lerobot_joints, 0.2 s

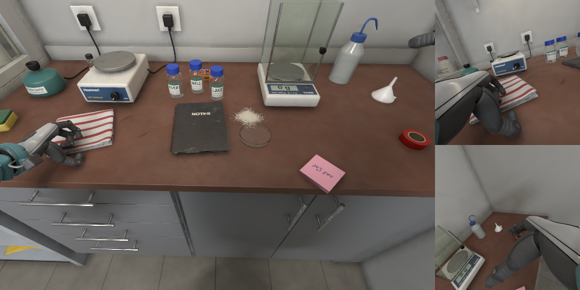R joints 11 127 30 139 -100 77 -12, 460 -308 1196, 77 27 -58, 20 -96 -18, 96, tips 15 -12 123, 21 106 124, 4 106 125. L joints 2 45 14 120 44 -52 40, 517 366 908, 41 -38 -83, -90 -33 -29, 28, tips 16 -17 106, 16 -77 108, 6 -44 74. Torso joints 255. Camera 168 2 1308, 67 2 -74, 3 -100 0
{"right_j1.pos": 10.9, "right_j2.pos": 126.6, "right_j3.pos": 30.0, "right_j4.pos": 138.7, "right_j5.pos": -100.1, "right_j6.pos": 76.7, "right_j7.pos": -11.7, "right_grip.pos": 100, "right_thumb_x.pos": 15.0, "right_thumb_y.pos": -12.0, "right_thumb_z.pos": 123.1, "right_index_x.pos": 21.2, "right_index_y.pos": 105.6, "right_index_z.pos": 124.3, "right_middle_x.pos": 4.0, "right_middle_y.pos": 106.3, "right_middle_z.pos": 125.3, "left_j1.pos": 1.7, "left_j2.pos": 44.5, "left_j3.pos": 14.1, "left_j4.pos": 120.4, "left_j5.pos": 43.8, "left_j6.pos": -52.0, "left_j7.pos": 40.0, "left_grip.pos": 29, "left_thumb_x.pos": 16.3, "left_thumb_y.pos": -17.2, "left_thumb_z.pos": 106.5, "left_index_x.pos": 16.0, "left_index_y.pos": -76.5, "left_index_z.pos": 107.6, "left_middle_x.pos": 6.1, "left_middle_y.pos": -43.7, "left_middle_z.pos": 74.3, "t1.pos": 255.2}

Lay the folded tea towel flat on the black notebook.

{"right_j1.pos": 10.9, "right_j2.pos": 126.6, "right_j3.pos": 30.0, "right_j4.pos": 138.7, "right_j5.pos": -100.1, "right_j6.pos": 76.7, "right_j7.pos": -11.7, "right_grip.pos": 100, "right_thumb_x.pos": 15.0, "right_thumb_y.pos": -12.0, "right_thumb_z.pos": 123.1, "right_index_x.pos": 21.2, "right_index_y.pos": 105.6, "right_index_z.pos": 124.3, "right_middle_x.pos": 4.0, "right_middle_y.pos": 106.3, "right_middle_z.pos": 125.3, "left_j1.pos": 5.8, "left_j2.pos": 45.4, "left_j3.pos": 11.6, "left_j4.pos": 116.6, "left_j5.pos": 44.6, "left_j6.pos": -51.4, "left_j7.pos": 39.0, "left_grip.pos": 29, "left_thumb_x.pos": 16.1, "left_thumb_y.pos": -16.9, "left_thumb_z.pos": 106.5, "left_index_x.pos": 15.8, "left_index_y.pos": -76.8, "left_index_z.pos": 107.8, "left_middle_x.pos": 6.1, "left_middle_y.pos": -43.7, "left_middle_z.pos": 74.4, "t1.pos": 255.2}
